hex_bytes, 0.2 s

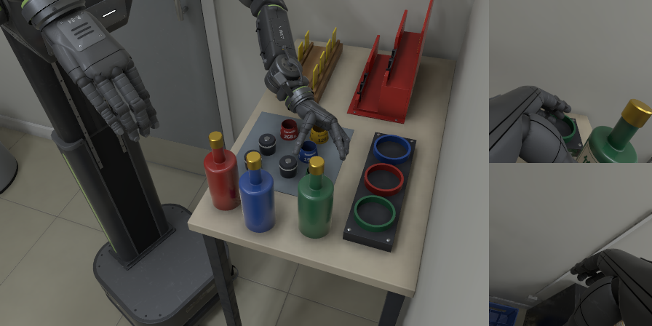R -174 333 425, 0 100 0, 72 0 -70, 81, tips 13 -10 103, 18 89 104, 3 90 105, -11 90 102, -24 88 86. L 94 674 662, -18 48 -86, -98 2 21, 81, tips 13 8 104, 18 -87 105, 3 -87 105, -10 -87 102, -23 -85 87. Base. Camera 823, -6 72 69, 100 9 0

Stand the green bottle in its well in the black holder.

8008008008008008000008008008008008008008008008008008008008008008007C681281E8108437CE000800800800800800800800800800800800800800800800800800800
